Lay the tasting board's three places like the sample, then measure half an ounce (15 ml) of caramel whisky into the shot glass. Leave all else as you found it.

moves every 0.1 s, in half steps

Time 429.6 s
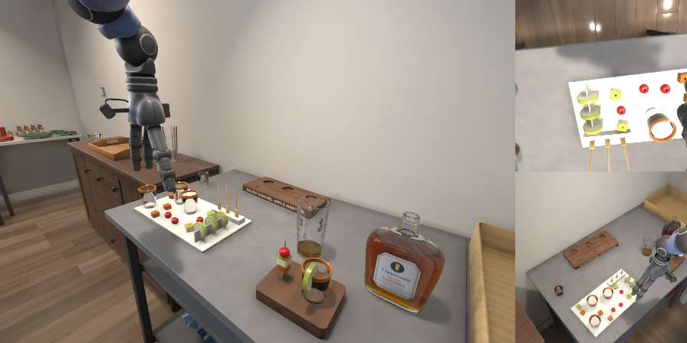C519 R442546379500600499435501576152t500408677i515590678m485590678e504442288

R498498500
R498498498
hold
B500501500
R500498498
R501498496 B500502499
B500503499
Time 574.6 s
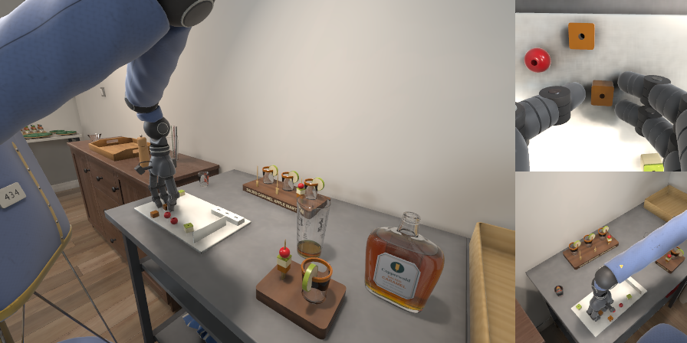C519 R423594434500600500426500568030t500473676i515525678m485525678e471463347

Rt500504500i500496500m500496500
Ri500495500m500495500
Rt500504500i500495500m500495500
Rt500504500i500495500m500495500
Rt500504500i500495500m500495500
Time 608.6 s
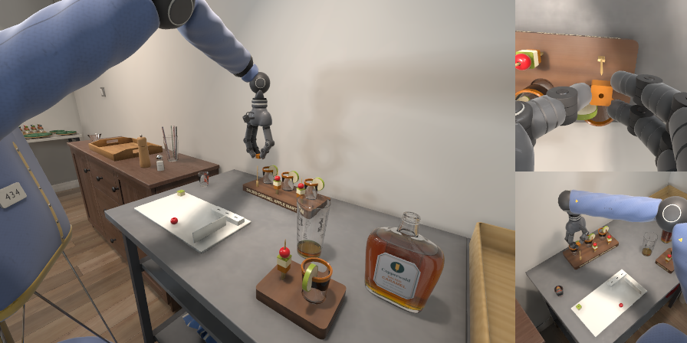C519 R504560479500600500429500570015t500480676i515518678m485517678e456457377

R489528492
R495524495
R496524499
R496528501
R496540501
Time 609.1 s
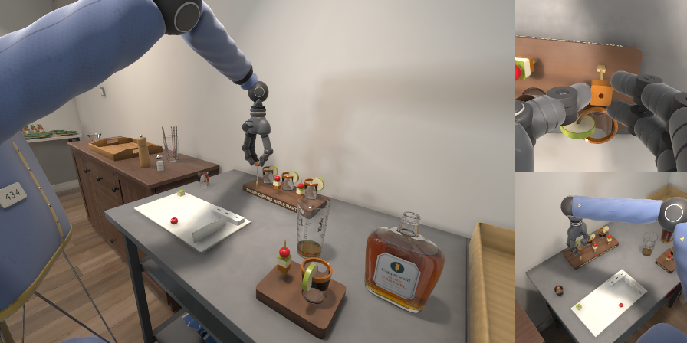C519 R502568478500600500427500568015t500480676i515518678m485517678e459460375

R498552502
R498556502e519532505
R498554502e517530505
R496542499t500505499i500495498
R498530500t500504499i500496499m500496499
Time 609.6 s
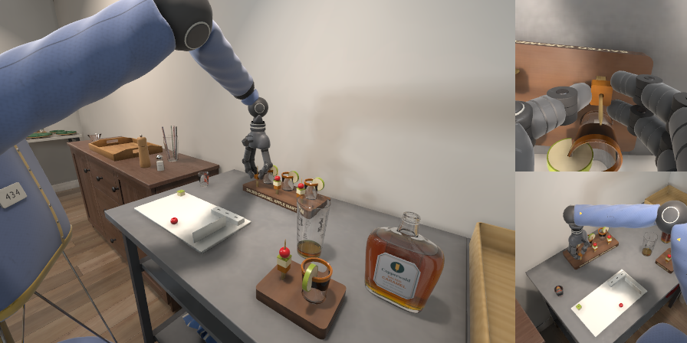C519 R502582478500600500427500568015t500480676i515518678m485517678e464467376

R498514502t500501500i500499500m500499500
Rt500499500i500501500m500501500
Rt500498500i500502500m500502500
Rt500497500i500504500m500503500
Rt500496500i500505500m500504500
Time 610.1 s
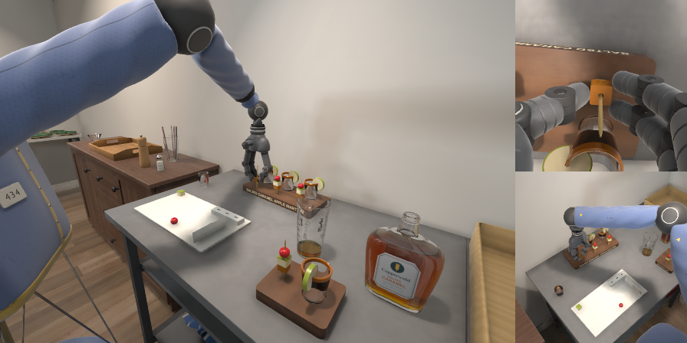C519 R502584478500600500427500568020t500477677i515520678m485519678e465468376

Rm500505500
hold
hold
hold
hold
hold
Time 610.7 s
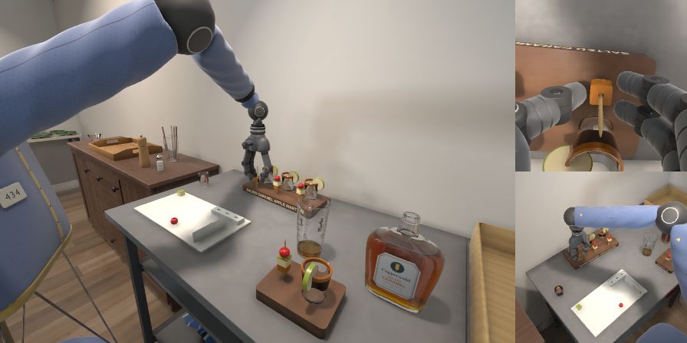C519 R502584478500600500427500568028t500474677i515524678m485524678e465468376

R498472500
R498446500
R496428501
R492428501t500498500i500502500m500503500
R478436497500498500500e476466498
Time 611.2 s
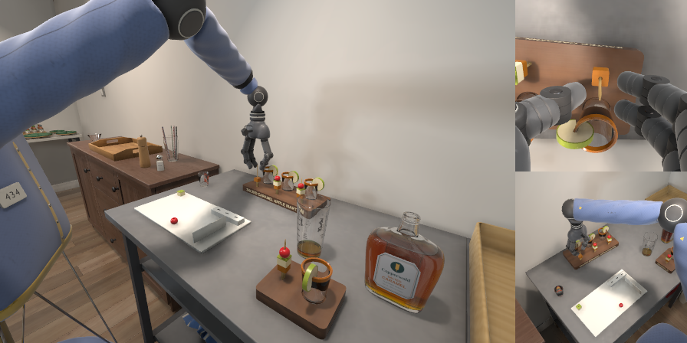C519 R502570478500600500427500568030t500473677i515525678m485525678e461462375

R457452493500496500500i500502500
R427480486500496500500
R406506481500494500500
R396522479498492500500e508494473
R392524481498494502500e505496479
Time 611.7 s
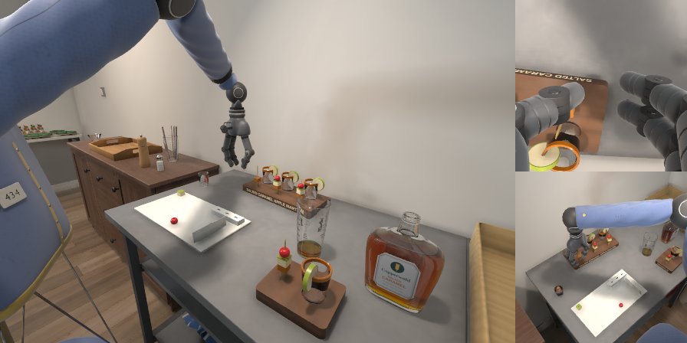C519 R481569473501600500423501564032t500472677i515526678m485527678e459455367

R389524482500494502500e507500481
R392526481500492502500e511504483
R396524479500492502500e510504489
R394524481500494502500e507506495
R392524481500494502500e506508499
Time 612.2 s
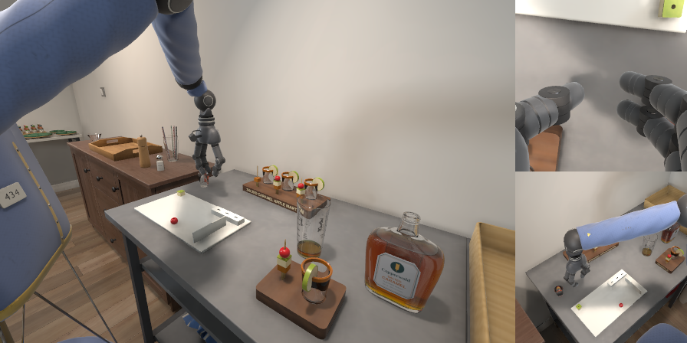C519 R453576468501600500420501560032t500472677i515526678m485527678e460454363

R392524481500494502500e503508505
R396524481500492502500e503508509
R400524482e502510514
R419518485500494502500e502508514
R443510489
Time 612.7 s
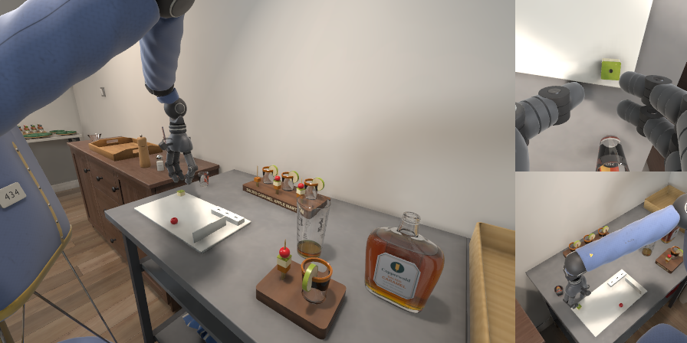C519 R429581464501600500417501555032t500472677i515526678m485527678e460455365

R471504493
hold
hold
hold
R497522504
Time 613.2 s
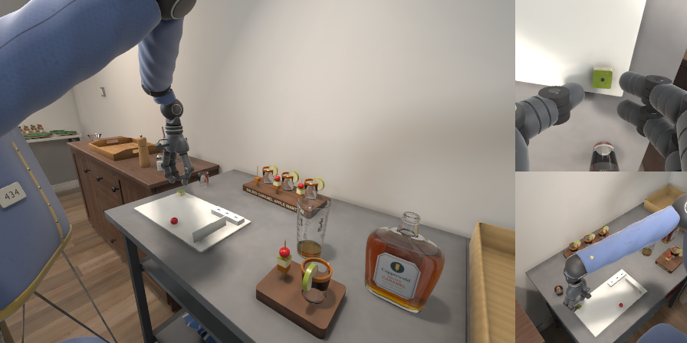C519 R427582463500600501417500555032t500472677i515526678m485527678e460456365

R497542504498502500500
R497548504
R498540502
R496530499e509520507
R496522499e505512505
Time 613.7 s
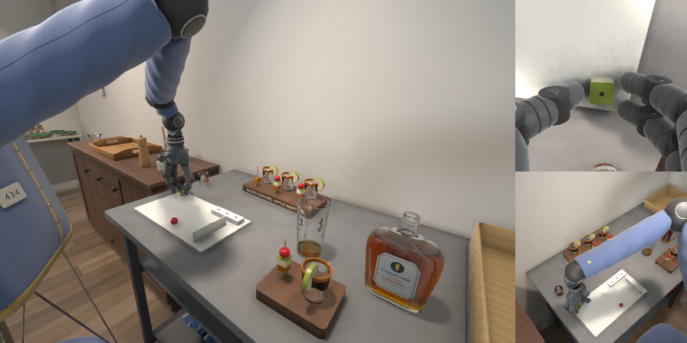C519 R426593463500600499417500556032t500472677i515526678m485527678e463462370

R498510502
R498502502
hold
Rt500505500i500496500m500495500
Ri500495500m500494500
Rt500505500i500495500
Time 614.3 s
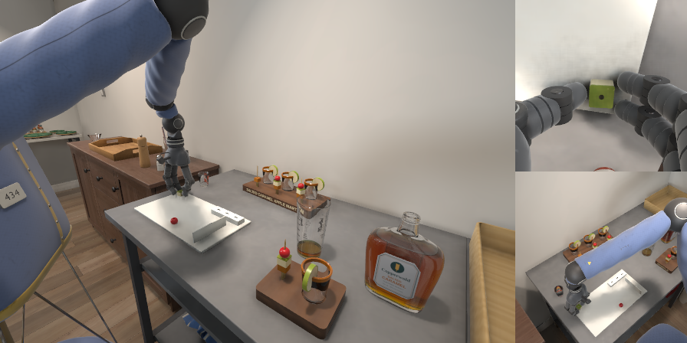C519 R426594463500600500417500556026t500476677i515524678m485524678e463463370

Rt500505500i500495500m500494500
Rt500505500i500495500m500494500
Rt500501500i500495500m500498500
Rt500503499i500498499m500498499
Rt500506497i500496498m500496498
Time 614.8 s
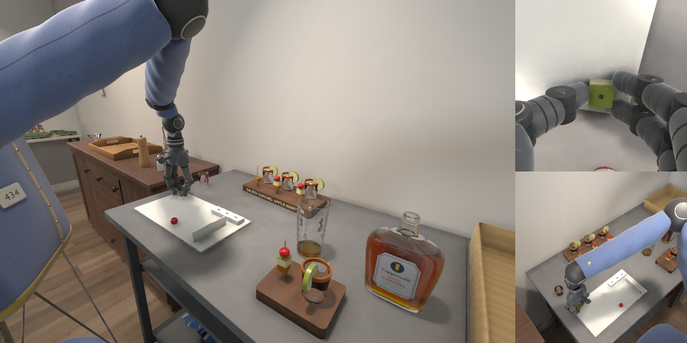C519 R426594463500600500417500556020t500478677i515520679m485520679e463462370

Rt500507497m500495498
Rt500508497i500495498m500494498
Rt500507498
hold
hold
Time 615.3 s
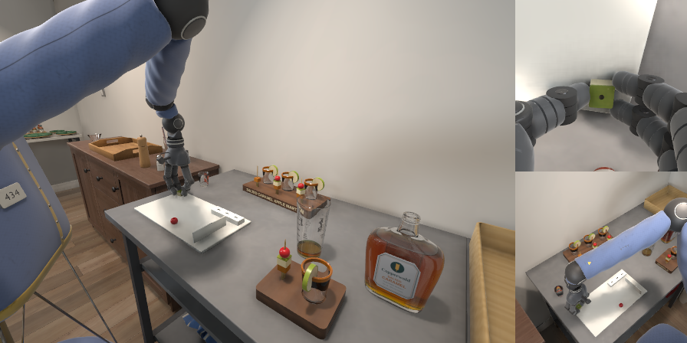C519 R426594463500600500417500556018t500479677i515520678m485520678e463463370

R500472502
R508448503
R533438507500502500500
R559446513500504500500e496478475
R584454519500506500500e497484479
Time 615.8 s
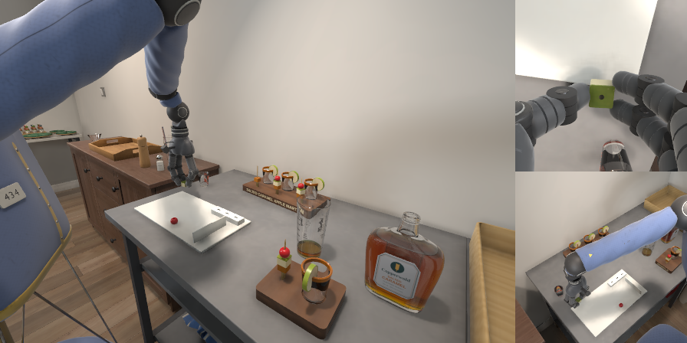C519 R433583465500600500418500557018t500479677i515520678m485520678e462457365

R596462521500508500500e498490488
R600466522498508500500e499496494
R599464524500508500500e496496501
R599464524500506498500
R600464522500506498500
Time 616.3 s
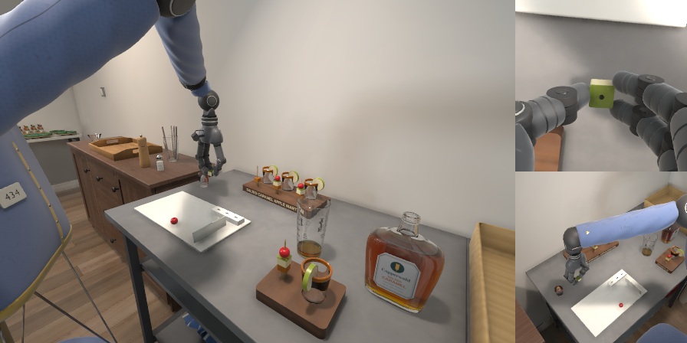C519 R460574470499600500422499562018t500479677i515520678m485520678e461455364

R598466522498508498500
R599466524500508498500e488500526
R601464524501508496500
R600464522501508496500
R596466521498508498500
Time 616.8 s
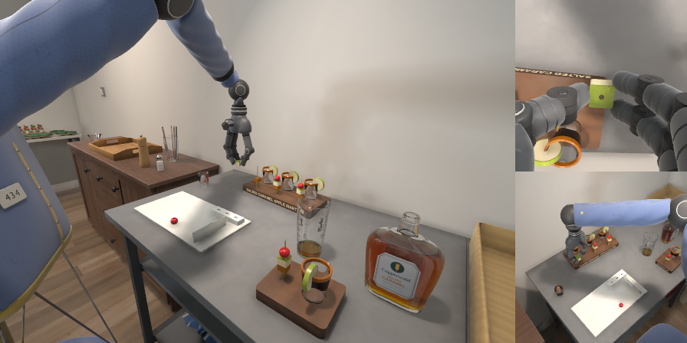C519 R487565476499600500426500568018t500479677i515520678m485520678e458455370

R592468521498506498500
R572474518500504498500
R549482512500504498500e489508533
R523490506
R506494503
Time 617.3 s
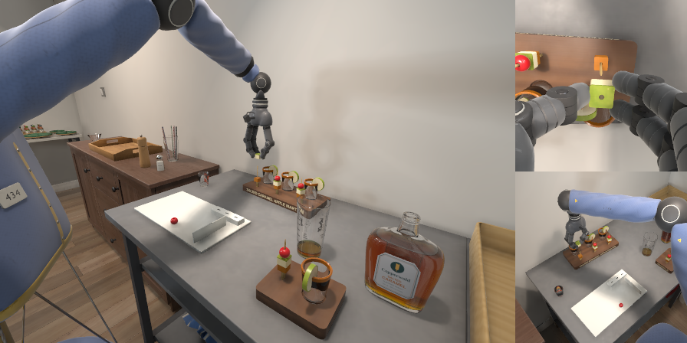C519 R504559479499600499429500571018t500479677i515520678m485520678e455457379

hold
R498500502500500498500
R496502499
R491512494
R487524490
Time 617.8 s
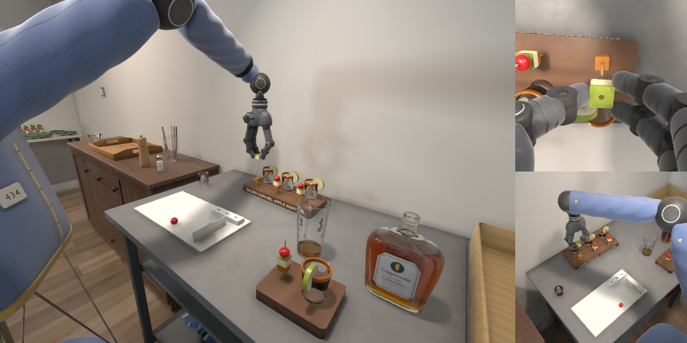C519 R504561479500600499429500570018t500479677i515520678m485520678e455457378

R489528492
R495528495
R496528499
R496534501
R498548502
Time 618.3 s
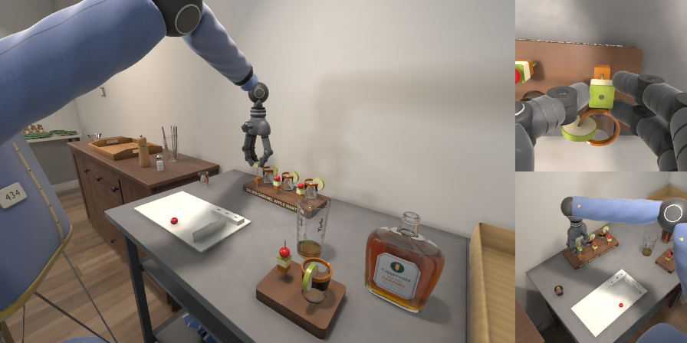C519 R502569478500600499429500570018t500479677i515520678m485520678e460461376

R498556500
R498550500
R498534502t500505499i500496499m500495499
R498514502t500502500i500499500m500498500
Rt500499500i500501500m500501500
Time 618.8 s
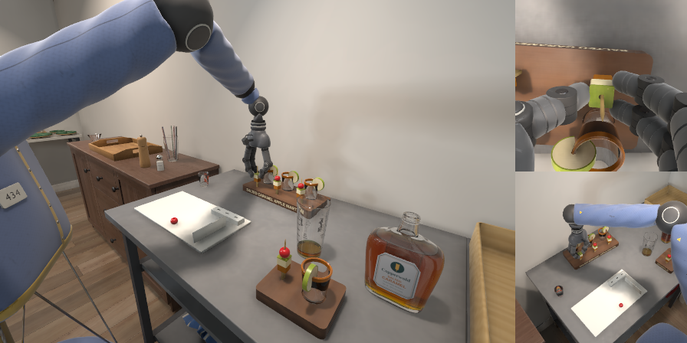C519 R503580478500600499429500570019t500479677i515520678m485520679e464467376

R496498499t500498500i500502500m500502500
Rt500497500i500503500m500504500
Rt500496500i500504500m500504500
Rm500504500
Rt500498499m500502499
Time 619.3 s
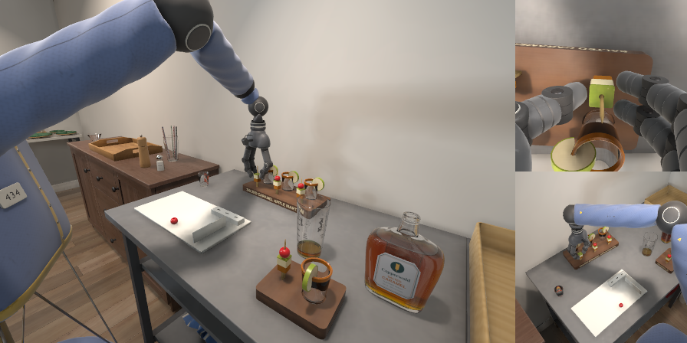C519 R502580477500600499429500570028t500474677i515524678m485524679e464467375

hold
hold
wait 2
R498472502e487486508
R498446500
R494428499
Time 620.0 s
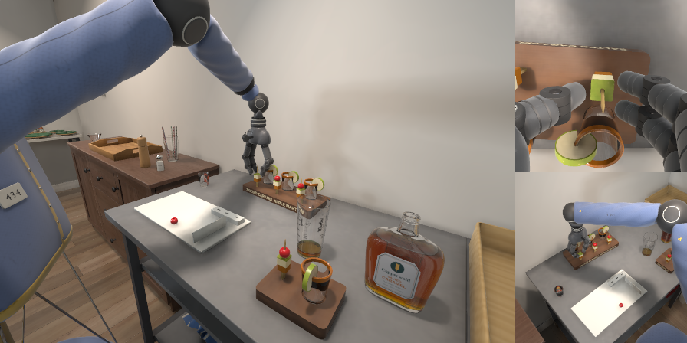C519 R503575477500600500429500571029t500474676i515525678m485525678e462464375

R487432492i500499500
R468454471t500503499i500497499m500498499
R446480445t500502500i500498499m500498500
R433502427t500502500i500498499e519480420
R427512422t500504499i500496499m500497499e519484416
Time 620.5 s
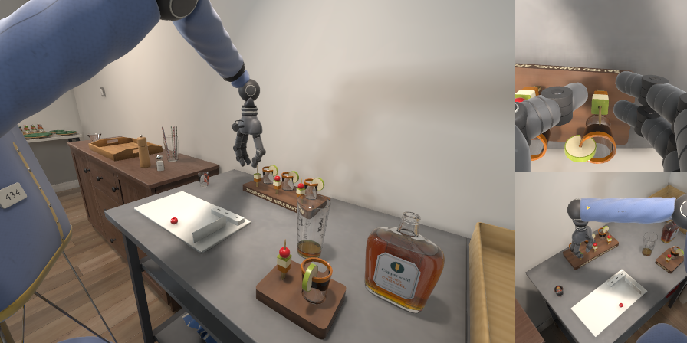C519 R493566467501600500429501571025t500476676i515523677m485524678e461455362

R423518421t500501500i500499500m500499500e521492418
R423520423t500499501i500501501m500500501e523498421
R423520423m500501501e520500424
R423520421e518502426
R423520421i500501500e513504429
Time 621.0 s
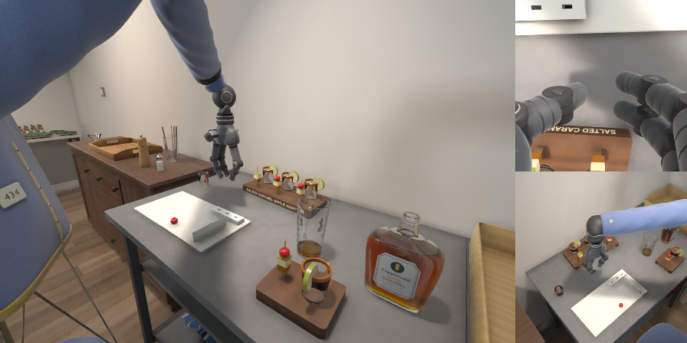C519 R473572447501600500429501570025t500476677i515523678m485523678e466453340

R425520421e513506431
R425520423e510506435
R423520423500500502500e510506437
R423520423e508506438
R423520423e507508442
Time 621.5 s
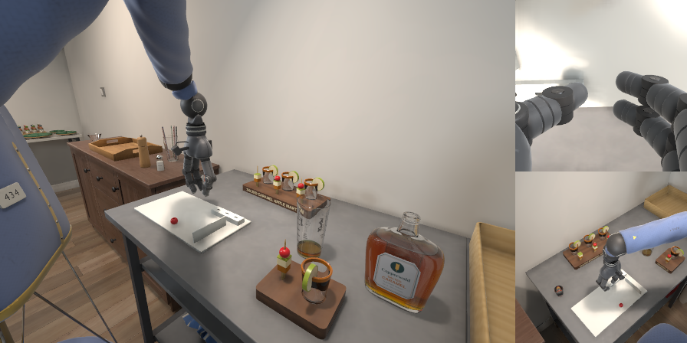C519 R454577426501600501429500571025t500475677i515523678m485523678e467453323

R425520423e505510444
R430518428e504508450
R446514445e502506462
R461508463
R478504482
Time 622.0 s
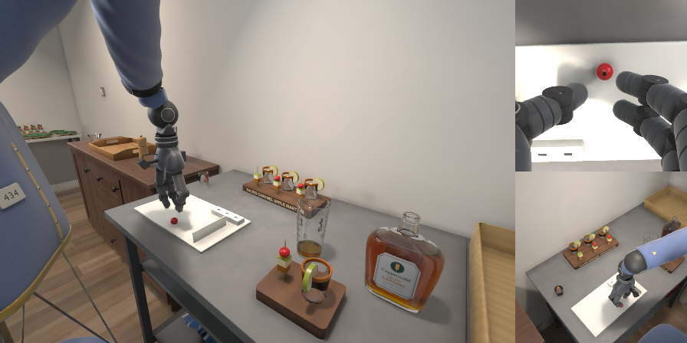C519 R439582410501600501429500571025t500475677i515523678m485523678e467454312

hold
hold
hold
R500520502
R499542504
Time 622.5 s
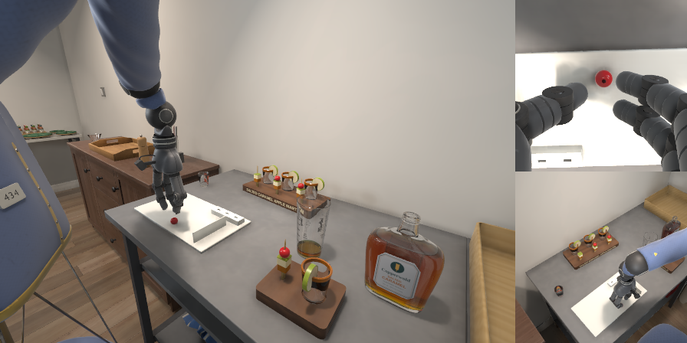C519 R438583409500600500429500571025t500475677i515523678m485523678e468455312

R499550504
R499540504
R498530502e513518510
R496522499
R498512500
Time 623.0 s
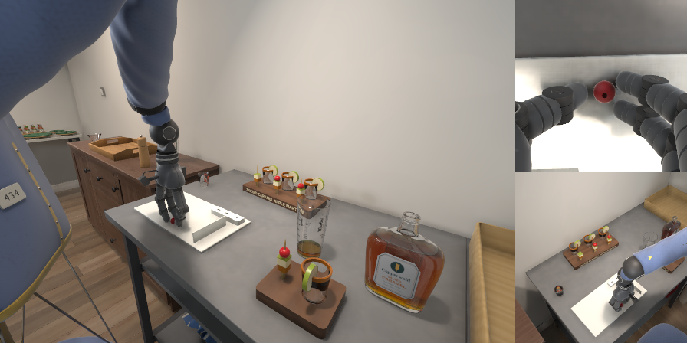C519 R438594409500600500429500570025t500475677i515523678m485523678e472461317

hold
R498502502t500504500i500496500m500496500
Rt500505500i500495500m500495500
Ri500495500m500495500
Rt500505500i500495500m500495500
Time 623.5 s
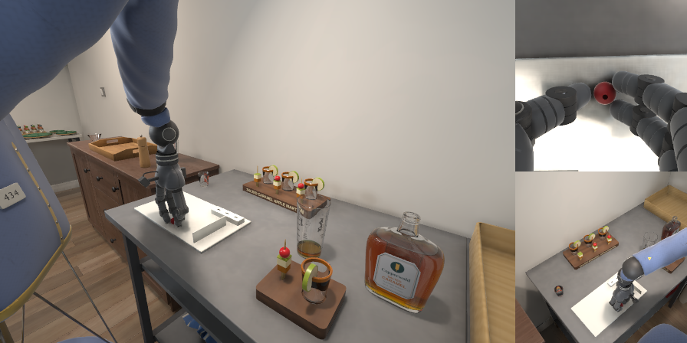C519 R438594409500600500429500570018t500479677i515519678m485519678e472461317

Rt500505500i500495500m500495500
Rt500505500i500495500m500495500
Rt500501500i500495500m500499500
Rt500503499i500499499m500498499
Rt500506497i500497498m500496498
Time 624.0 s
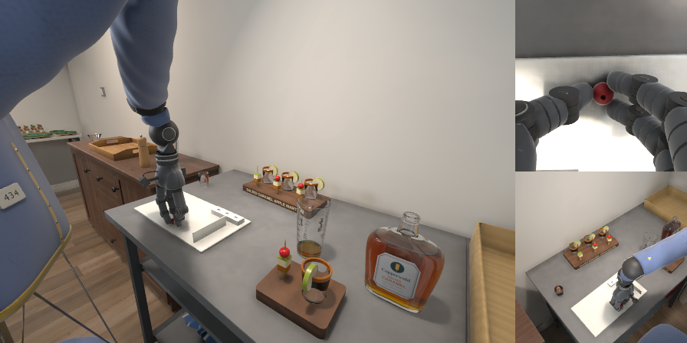C519 R438594409500600500429500570012t500481677i515515678m485516678e472461317

hold
Rt500506498i500496499m500496499
Rm500496499
hold
hold
R498476502
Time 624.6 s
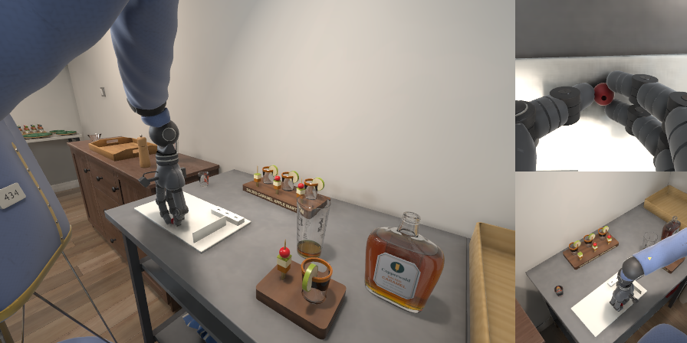C519 R438594409500600500429500570010t500483676i515514678m485515678e472461317

R503452507
R519442523
R536448542e485478508
R553458561e490484527
R563466573e496490540
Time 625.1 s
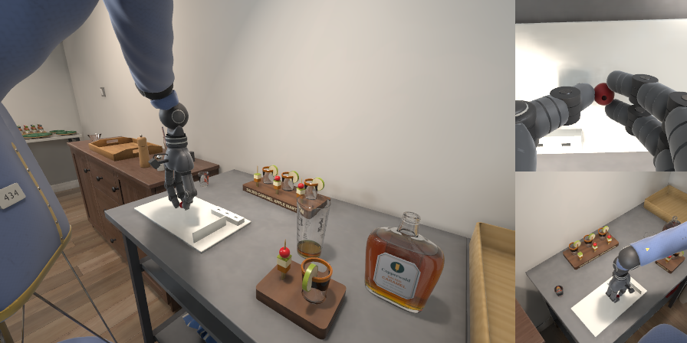C519 R446582417500600500429500570010t500483676i515515678m485515678e469455318

R567472573e499496546
R567472573e496496548
R565470573e496498550
R565470573e493498556
R567470573e493498558
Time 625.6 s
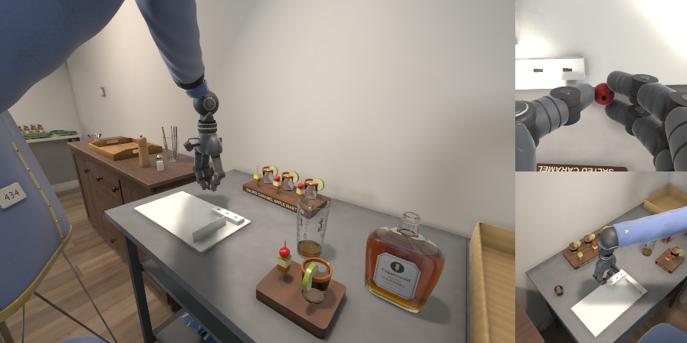C519 R464575436499600500429500570010t500483676i515515678m485515678e467454331

R567472573e492500562
R567472575e490500565
R565472575
R565470573
R567470573
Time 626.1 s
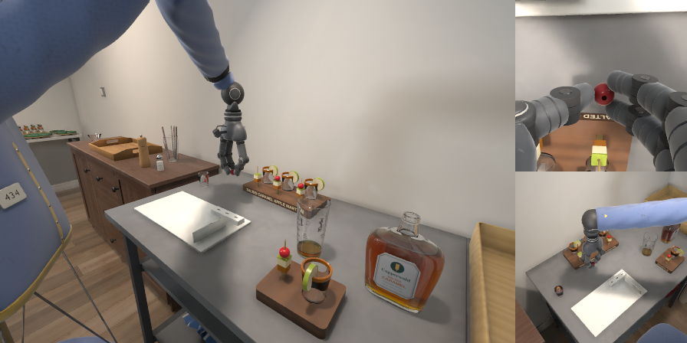C519 R482568455499600499429500571010t500483676i515515678m485515678e464454349

R567470573e481506580
R565472573e476506585
R564472571
R560474566
R546480552
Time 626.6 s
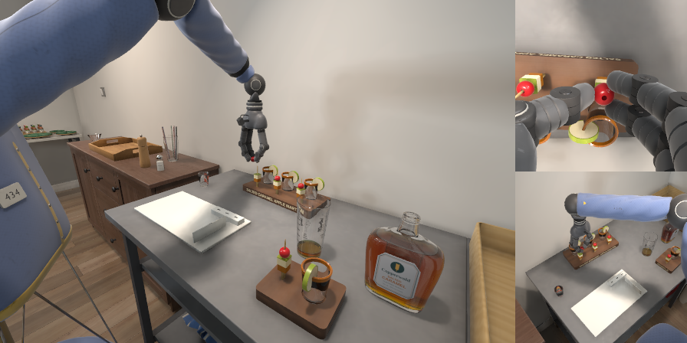C519 R500561474499600500429499570010t500483676i515515678m485515678e458456371

R529488535
R514494516
hold
R498496500
hold
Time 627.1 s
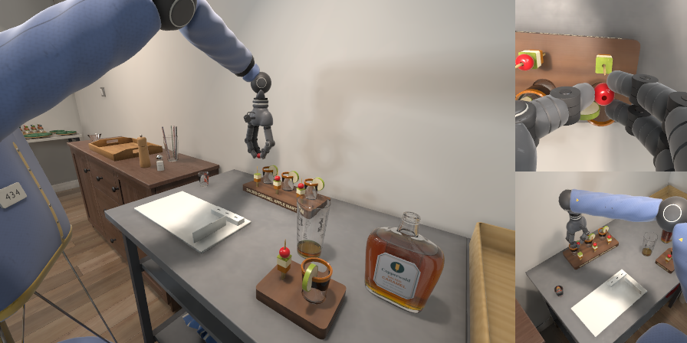C519 R505559478500600500429500571010t500483676i515515678m485515678e456457377

hold
hold
R490510496
R487522492502500502500
R489528492
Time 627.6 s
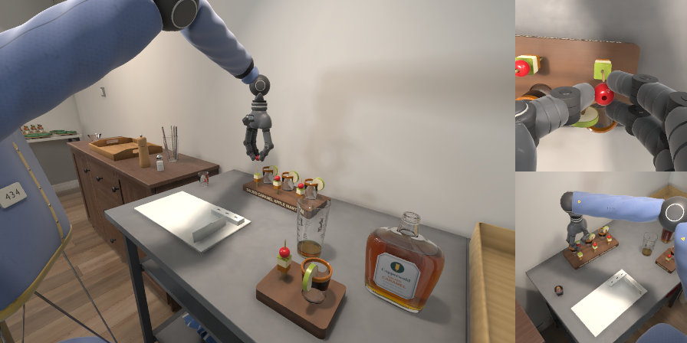C519 R503563477499600501429499571010t500483676i515515678m485515678e458458375

R492524497
R494524501
R496524501
R498534502e511520508
R498540500
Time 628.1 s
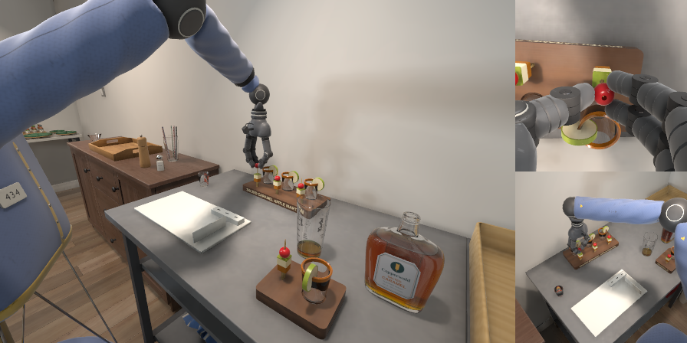C519 R503571477499600501429499570010t500483676i515515678m485515678e461462374

R498538500
R498526500t500504499i500497499
R498512502t500501500i500499500m500499500
Rt500499500i500501500m500501500
Rt500498500i500502500m500502500
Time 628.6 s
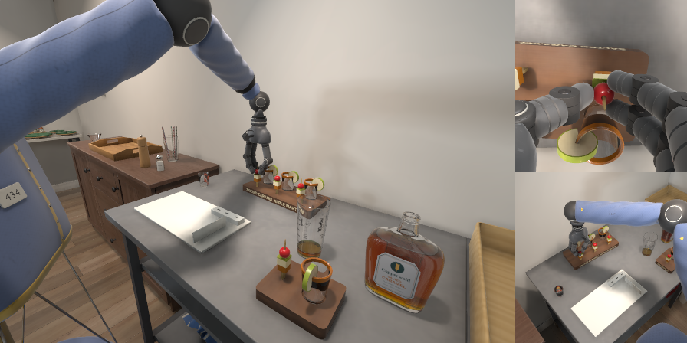C519 R503576477499600501429499570012t500481677i515515678m485516678e463465374

Rt500497500i500504500m500504500
Rt500496500i500505500m500505500
Rt500495500i500506500m500506500
Rt500497500
hold
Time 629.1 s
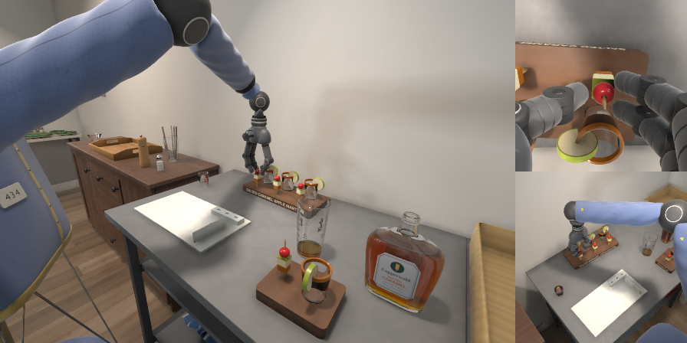C519 R503576477499600501429499570024t500476677i515522678m485523678e463465374

hold
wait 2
R498472500
R498446498t500496500i500504500m500503500
R499430482502500498500t500488500i500512500m500512500
R505438458505500495500t500480500i500520500m500519500
